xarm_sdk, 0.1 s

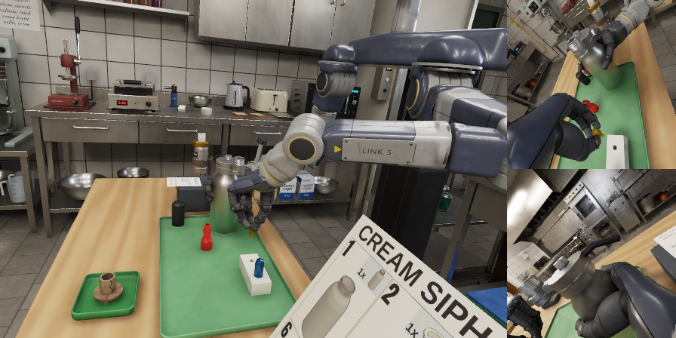R 483 20 957, 28 94 -18, 96 -28 2, 61, tips 16 12 124, 21 93 125, 5 84 124, -12 89 121, -27 96 107. L 465 188 956, 0 0 -100, -48 88 0, 3, tips 15 -36 124, 24 -57 125, 6 -51 124, -10 -42 57, -22 -42 52. Base. Camera 664 758 1266, -30 -90 -30, -95 29 9
right.set_servo_cartesian([482.6, 20.3, 957.0, 173.8, -79.7, 79.8])
right.set_gripper_position(542)
right.move_thumb(15.7, 12.1, 124.4)
right.move_index(21.1, 93.1, 125.4)
right.move_middle(4.7, 83.7, 124.4)
right.move_ring(-12.0, 88.6, 121.4)
right.move_little(-27.0, 95.5, 106.6)
left.set_servo_cartesian([465.4, 188.0, 955.8, -180.0, 0.3, -151.1])
left.set_gripper_position(26)
left.move_thumb(14.7, -36.0, 123.6)
left.move_index(23.8, -57.4, 125.2)
left.move_middle(5.5, -50.6, 124.4)
left.move_ring(-10.2, -41.7, 56.5)
left.move_little(-21.7, -41.7, 51.5)
base.move(0.0, 0.0, 0.0)

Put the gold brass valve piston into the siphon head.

right.set_servo_cartesian([481.4, 22.2, 954.6, 179.9, -80.0, 74.0])
right.set_gripper_position(406)
right.move_thumb(14.6, 35.0, 122.2)
right.move_index(20.4, 82.3, 126.9)
right.move_middle(4.7, 82.4, 124.3)
right.move_ring(-11.9, 88.0, 121.4)
right.move_little(-25.9, 84.8, 110.0)
left.set_servo_cartesian([468.0, 161.0, 1002.1, -180.0, 0.1, -151.1])
left.set_gripper_position(0)
left.move_thumb(16.3, -48.0, 119.7)
left.move_index(21.9, -47.4, 122.2)
left.move_middle(5.8, -48.0, 122.6)
left.move_ring(-10.1, -43.7, 55.6)
left.move_little(-21.3, -41.8, 51.4)
base.move(0.0, 0.1, 0.0)
